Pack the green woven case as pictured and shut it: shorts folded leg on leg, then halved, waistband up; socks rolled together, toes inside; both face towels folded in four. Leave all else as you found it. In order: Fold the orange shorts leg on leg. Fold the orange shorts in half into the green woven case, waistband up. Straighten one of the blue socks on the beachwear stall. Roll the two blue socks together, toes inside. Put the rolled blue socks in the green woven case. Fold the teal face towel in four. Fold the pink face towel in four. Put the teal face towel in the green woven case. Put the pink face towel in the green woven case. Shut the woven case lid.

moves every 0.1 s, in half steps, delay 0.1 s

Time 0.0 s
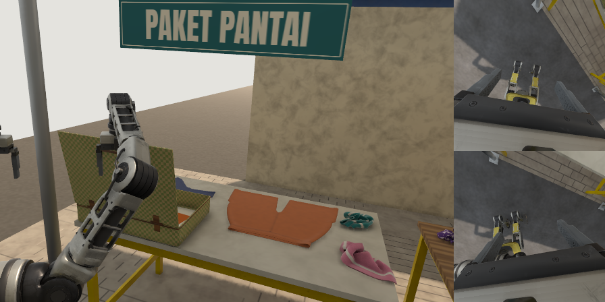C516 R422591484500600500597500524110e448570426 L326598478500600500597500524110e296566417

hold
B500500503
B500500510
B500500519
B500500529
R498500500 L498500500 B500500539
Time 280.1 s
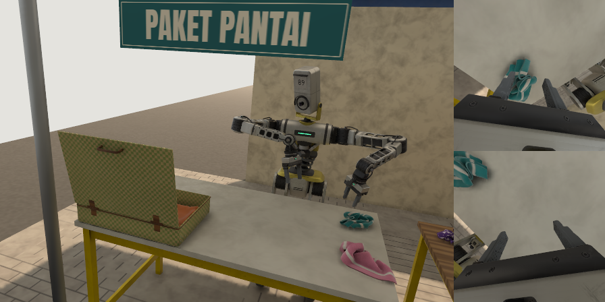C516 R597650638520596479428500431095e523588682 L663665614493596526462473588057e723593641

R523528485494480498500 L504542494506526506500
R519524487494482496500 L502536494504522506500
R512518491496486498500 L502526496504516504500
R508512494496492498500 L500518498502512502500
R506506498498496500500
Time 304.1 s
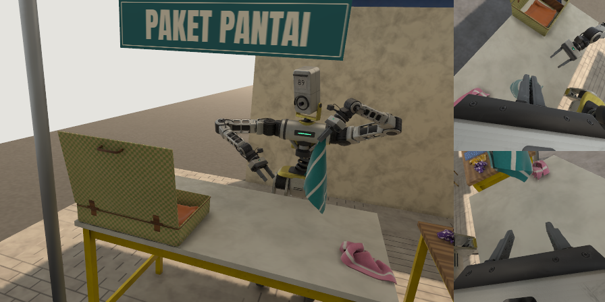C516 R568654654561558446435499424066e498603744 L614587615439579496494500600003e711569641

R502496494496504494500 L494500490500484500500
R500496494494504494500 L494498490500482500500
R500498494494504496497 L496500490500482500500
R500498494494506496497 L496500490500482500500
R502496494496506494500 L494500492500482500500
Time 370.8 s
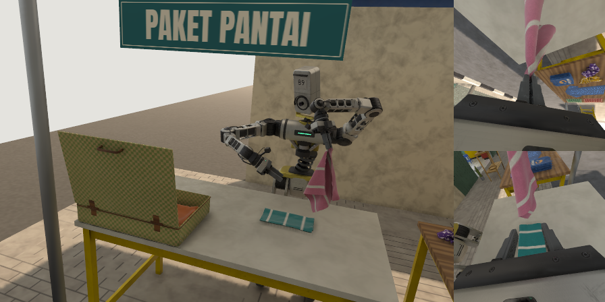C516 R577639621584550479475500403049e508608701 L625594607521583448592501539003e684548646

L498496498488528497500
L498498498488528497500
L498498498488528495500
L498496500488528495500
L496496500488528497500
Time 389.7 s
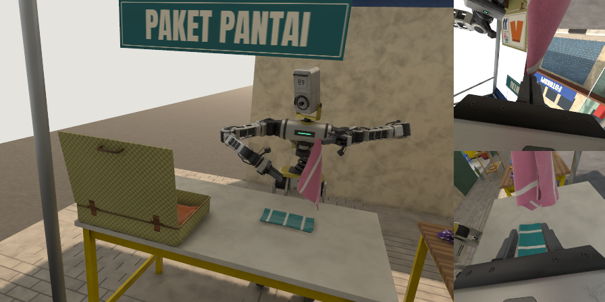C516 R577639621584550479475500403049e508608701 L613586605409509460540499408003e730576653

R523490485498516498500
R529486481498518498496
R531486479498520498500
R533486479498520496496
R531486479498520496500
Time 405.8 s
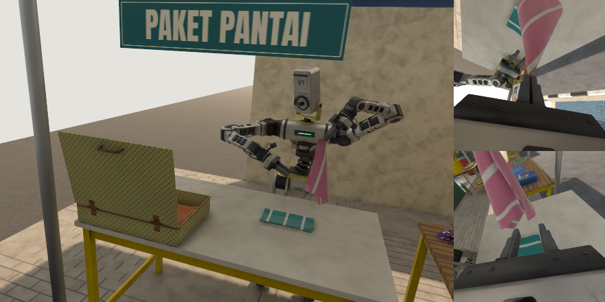C516 R584631616581545463458500409039e508605701 L620585614440579489518500402003e716555653

L500496508498478502500e506500506
L500496506500478502500e504500504
L498496506500478502500
L498496508498476502500e502494506
L500498508498476500500e500498502
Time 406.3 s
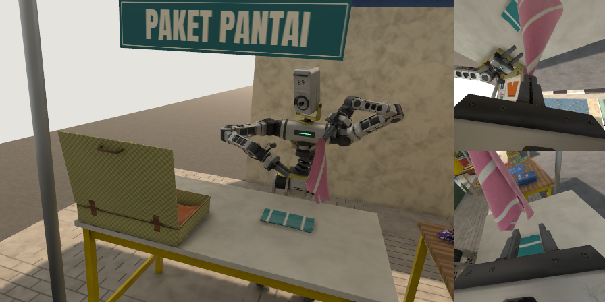C516 R584632616581545463458501409039e508605701 L620584616442578476538500407003e717554655

L500498506500478502500e498496504
L500498506500478502500e498494506
L500496508500478502500e496494502
L500496508500480502500e496496500
L500498504500484500500e494496500
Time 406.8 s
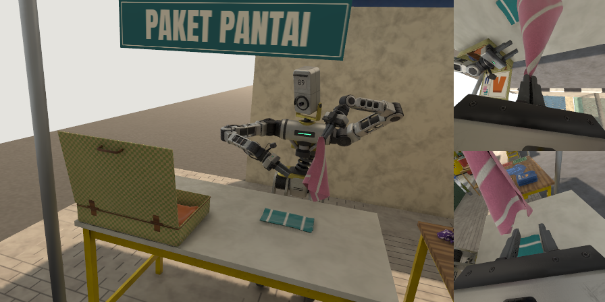C516 R584631616581545463458500409039e508605701 L619583618448577464557500418003e717553656

L500498504500488500500
L498498504500490500500e496500496
hold
hold
hold
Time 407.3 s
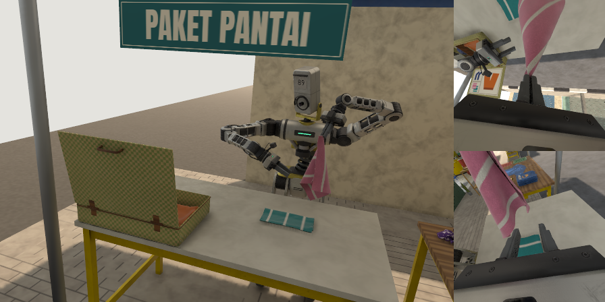C516 R584631616581545463458500409039e508605701 L619583619451577458565500424003e716553655

hold
hold
hold
hold
hold
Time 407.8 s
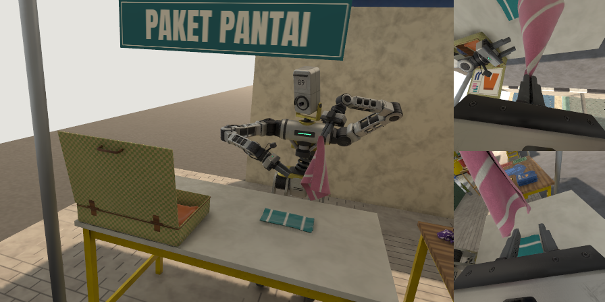C516 R584632616581545463458500409039e508605701 L619583619451577459565500424003e716553655

hold
hold
hold
hold
hold
hold
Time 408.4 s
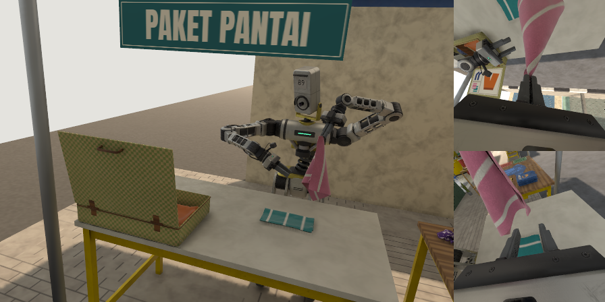C516 R584632616581545463458500409039e508605701 L619583619451577459565500424003e716553655

hold
hold
hold
hold
hold
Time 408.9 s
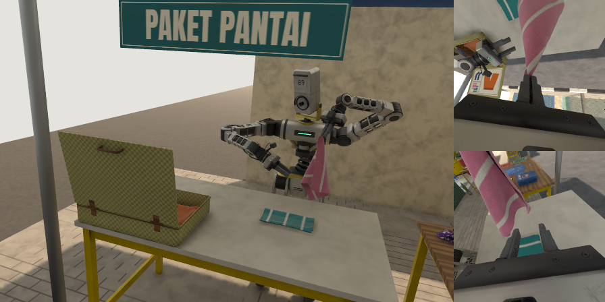C516 R584632616581545463458500409039e508605701 L619583619451577459565500424003e716553655

hold
hold
hold
hold
hold
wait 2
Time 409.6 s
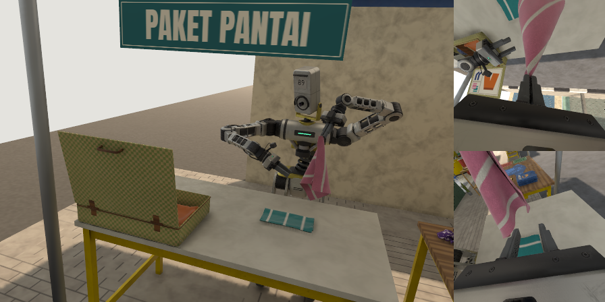C516 R584632616581545463458500409039e508605701 L619583619451577459565500424003e716553655

hold
hold
hold
hold
hold
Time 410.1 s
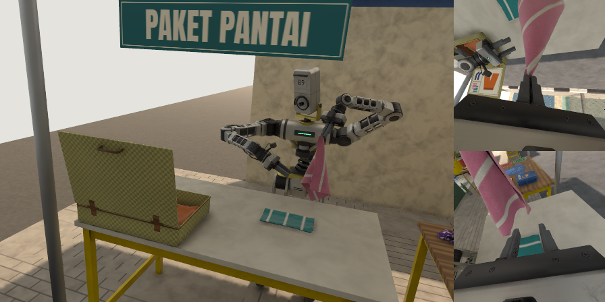C516 R584632616581545463458500409039e508605701 L619583619451577459565500424003e716553655

hold
hold
R508504496498500496500
R514508493496498492500
R523514487495498488500
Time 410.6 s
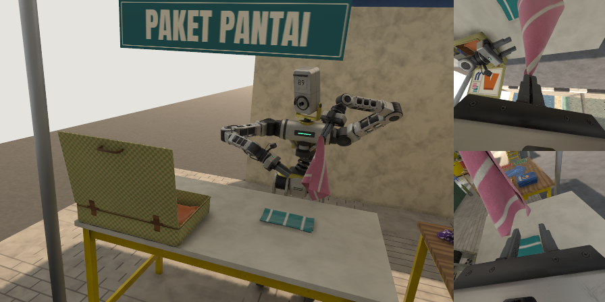C516 R585632615582543463459501409039e508606701 L619583619451577459565500424003e716553655

R529516483493498484497
R533520483493496482500
R531520483493496484500
R533518483493498484500
R533516483491498482497
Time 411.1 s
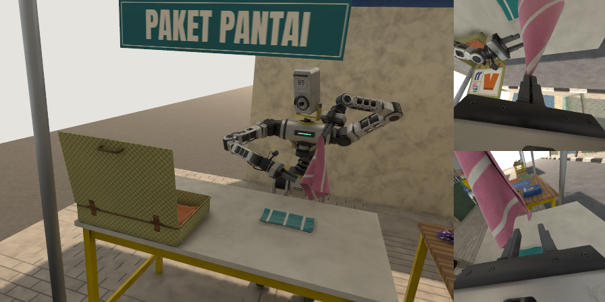C516 R593637611589529463462501408036e512617697 L619583619451577459565500424003e716553655

R527516483493498484500e532560491
R521514487495498488500e532556493
R516512491496498490500
R512508493496500492500
hold
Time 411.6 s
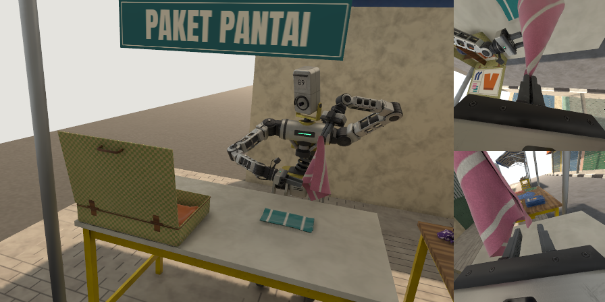C516 R599640608592515464464500407033e520630694 L619583619451577459565500424003e716553655

R502500500
hold
R500500500
hold
hold
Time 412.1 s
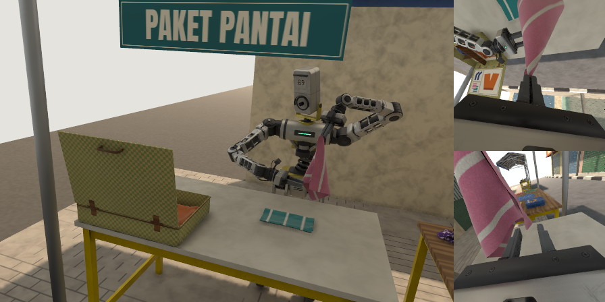C516 R600641607592514464463500407033e521632694 L619583619451577459565500424003e716553655

hold
hold
hold
hold
hold
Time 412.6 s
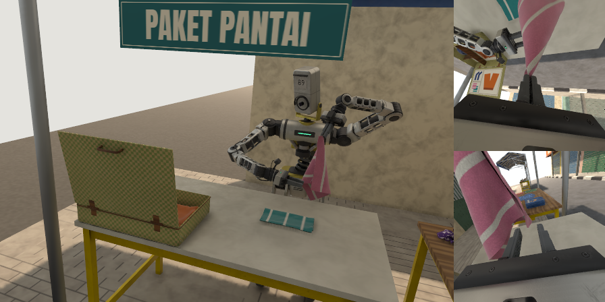C516 R600641607592514464463500407033e521632694 L619583619451577459565500424003e716553655

hold
hold
hold
hold
hold
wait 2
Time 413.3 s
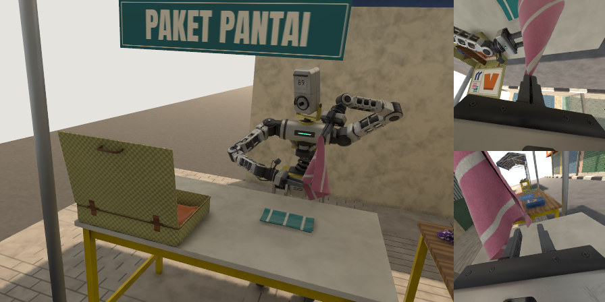C516 R600641607592514464463500407033e521632694 L619583619451577459565500424003e716553655

hold
hold
hold
hold
hold
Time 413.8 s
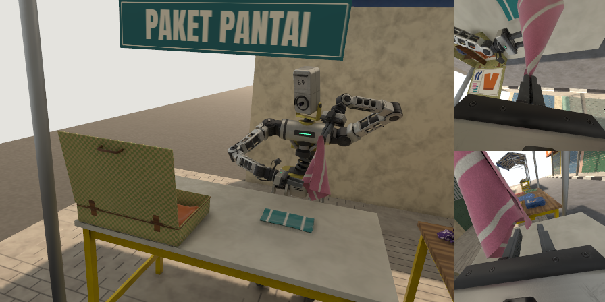C516 R600641607592514464463500407033e521632694 L619583619451577459565500424003e716553655

hold
R506502498
R514502495
R522504493
R528504491
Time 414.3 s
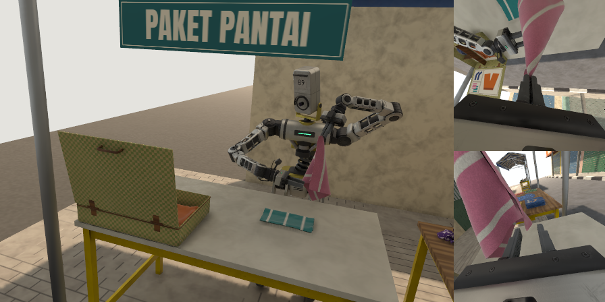C516 R601641607592514464463500407033e522632693 L619583619451577459565500424003e716553655

R531506489
R531506489500498500500
R531506489
R529506489
R526504491
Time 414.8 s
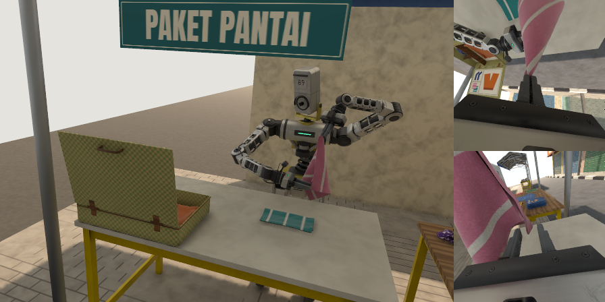C516 R609642604592514465464500407033e527633689 L619583619451577459565500424003e716553655

R522504493
R516502495
R510502494
R506502496
hold
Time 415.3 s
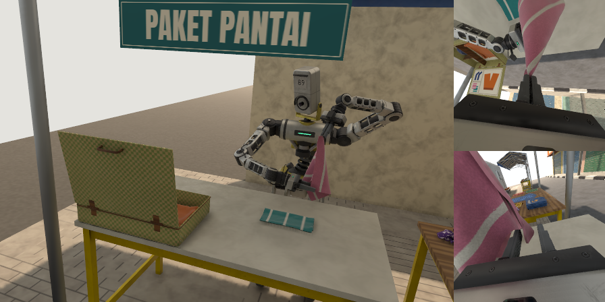C516 R614643602592514465464500407033e531634686 L619583619451577459565500424003e716553655

hold
hold
hold
R500500500500500500490
R500500500500500500479
R502500500
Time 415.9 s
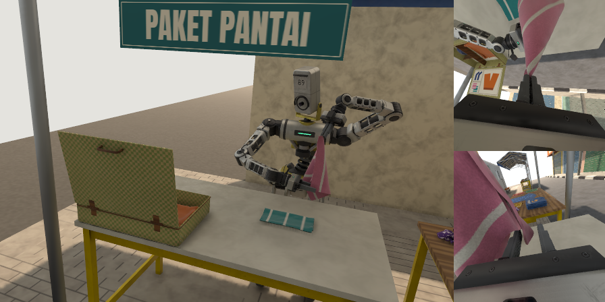C516 R615643602592514464464500407031e531634686 L619583619451577459565500424003e716553655

R502500500500502500494e496494498
R502500500500502500494
hold
hold
hold
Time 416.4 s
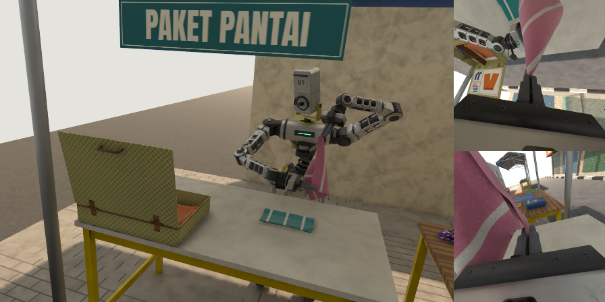C516 R615643602592514464463500407004e531634686 L619583619451577459565500424003e716553655

hold
hold
hold
hold
hold
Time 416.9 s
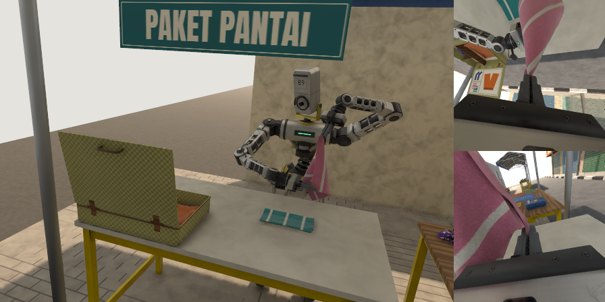C516 R615643602592514464463500407004e531634686 L619583619451577459565500424003e716553655

hold
hold
hold
hold
hold
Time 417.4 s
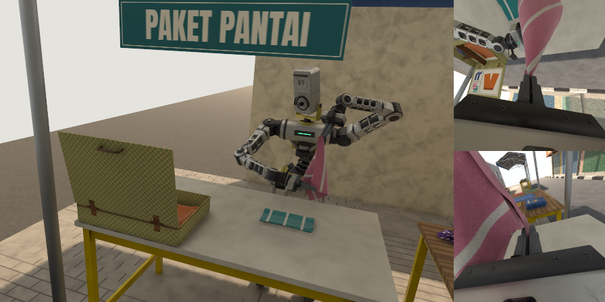C516 R615643602592514464463500407004e531634686 L619583619451577459565500424003e716553655

hold
hold
hold
hold
hold
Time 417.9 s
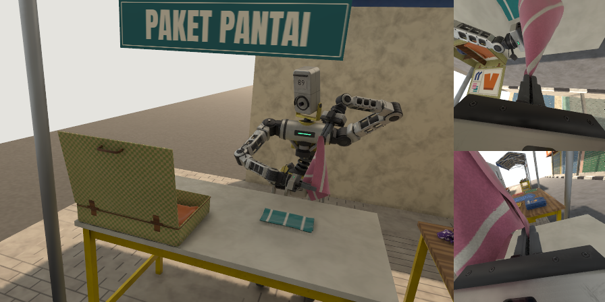C516 R615643602592514464463500407004e531634686 L619583619451577459565500424003e716553655

hold
hold
hold
hold
hold
hold
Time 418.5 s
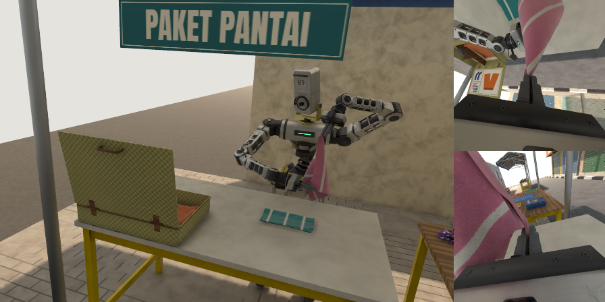C516 R615643602592514464463500407004e531634686 L619583619451577459565500424003e716553655

hold
hold
hold
hold
hold
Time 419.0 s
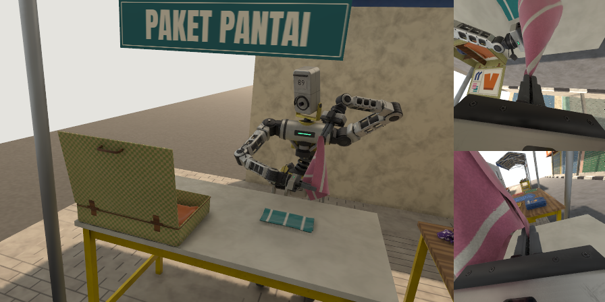C516 R615643602592514464463500407004e531634686 L619583619451577459565500424003e716553655

hold
R494492502502500506500 L500502498500504500500
R486484505503500512500 L500504494500508500500
R476476507505500518500 L498506492500512502500
R467472511507498522500 L498508490500516502500
R465468512509498524500 L498508490500518500500
R463472512509500524500 L499510488498520500500
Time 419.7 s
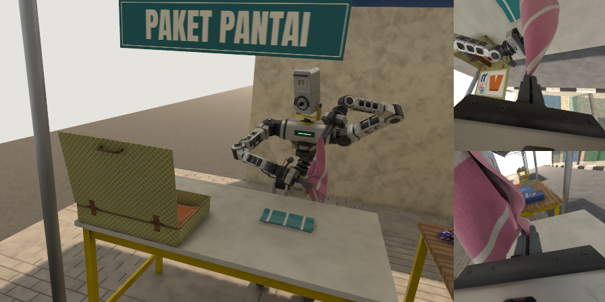C516 R610639603590527465463499407004e525624685 L619584617447577463558500418003e717556653

R463474512509500524500 L497512488498520500500
R463474512509500524500e480430503 L498512490500518502500
R465476512509500524500 L498514490500518500500
R465478512509500524500 L498516490500520500500
R465480512511498525500 L496516490500520500500
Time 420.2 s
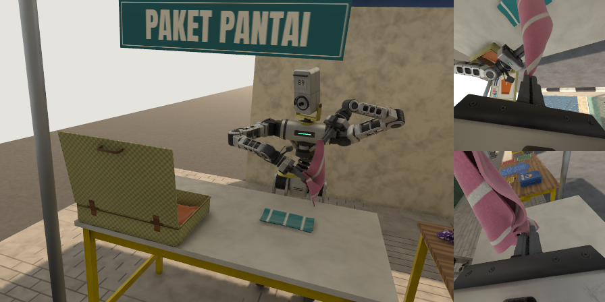C516 R601632607581549467463498407004e518605686 L619588614442576472543500410003e718561650

R465482512511498527500 L499518488500520500500
R465482512509498526500 L499520488500520500500
R465482512509500524500 L499522488500520500500
R465482510509500524500e504454502 L496522490500520500500
R465484510509500524500e506454502 L498522490500520500500
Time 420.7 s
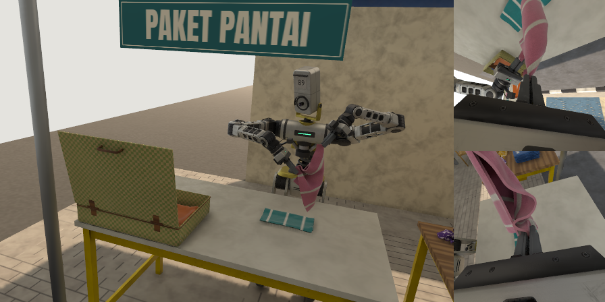C516 R591627610567569473465499407004e517593687 L618593611438576484525500403003e718567646

R465484512509498524500 L498522490500518500500
R465484512509498524500 L499524488500518500500
R465484512509500524500 L496524490500520500500
R465484512509500524500 L497526488500520500500e493512488
R465484512511500525500 L498526490500520500500
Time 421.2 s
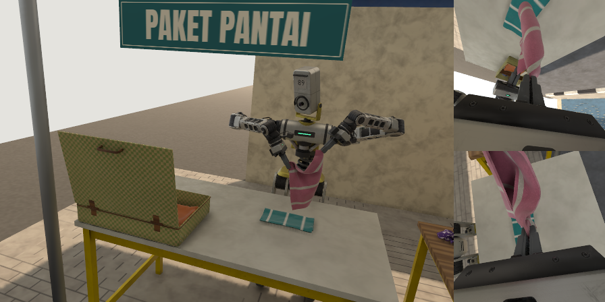C516 R582622614550584480465498406004e519583687 L617599608436577495507500400003e716571642

R465484510509500526500 L498526490500518500500
R465486512509498526500 L499528488500518500500
R465486512509498524500 L499528488500520500500
R465486512509500524500 L496528490500520500500
R465486512511500525500 L496528490500520500500
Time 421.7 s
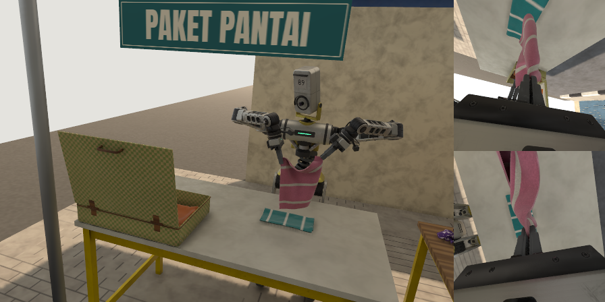C516 R572618617529595488466498406004e523575687 L617606605436577507490500401003e713575638

R465486512511500525500e520470497 L499530488500518500500
R465486510509500524500 L499530488500518500500
R469488511507498522500 L498526492500518500500
R474490509507498518500 L498522492498514500500
R480492507505500514500 L498518494500510500500
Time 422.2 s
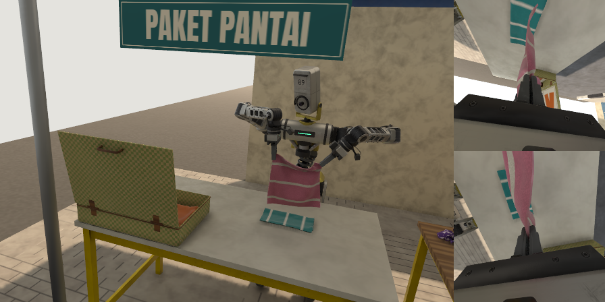C516 R563614620507600496467499406004e527568686 L616614602438576518472500404003e708580634

R488496505504500510500 L498512496500508500500
R494498504 L500506498
hold
hold
hold
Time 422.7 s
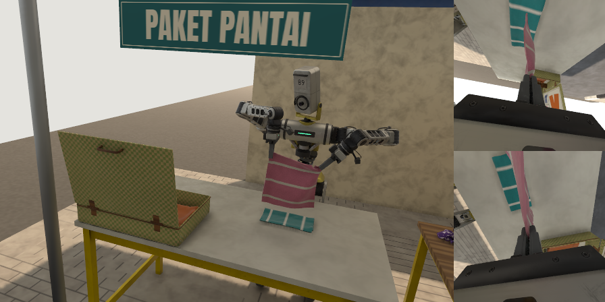C516 R560613621500600499467499406004e528567686 L616617601439577521467500406003e707582633

hold
hold
hold
hold
hold
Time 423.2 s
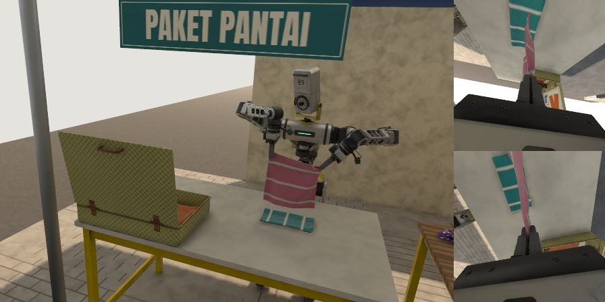C516 R560613621500600499467499406004e528567686 L616617601439577521467500406003e707582633

hold
hold
hold
hold
hold
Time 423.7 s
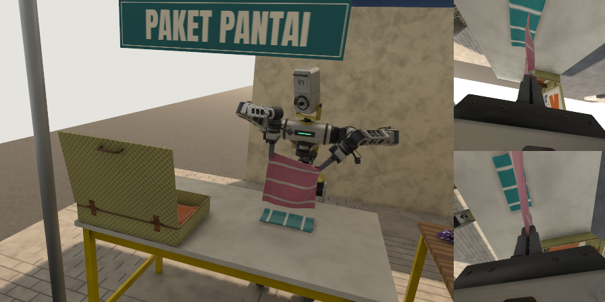C516 R560613621500600499467499406004e528567686 L616617601439577521467500406003e707582633

hold
hold
hold
hold
hold
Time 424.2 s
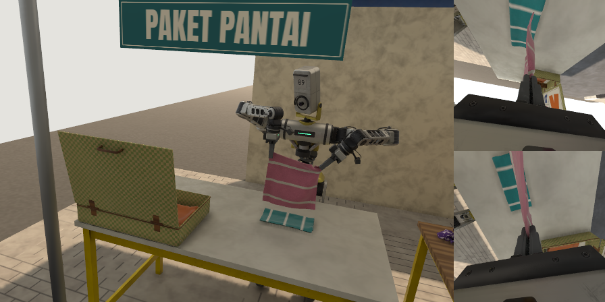C516 R560613621500600499467499406004e528567686 L616617601439577521467500406003e707582633

hold
hold
hold
hold
hold
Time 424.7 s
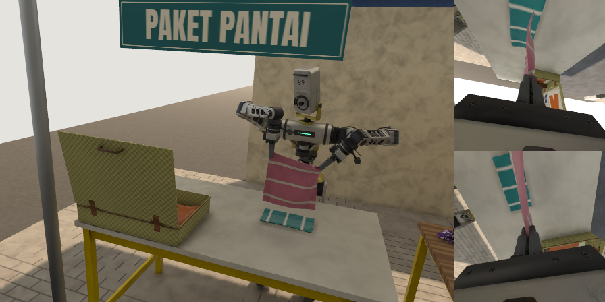C516 R560613621500600499467499406004e528567686 L616617601439577521467500406003e707582633

hold
hold
hold
hold
hold
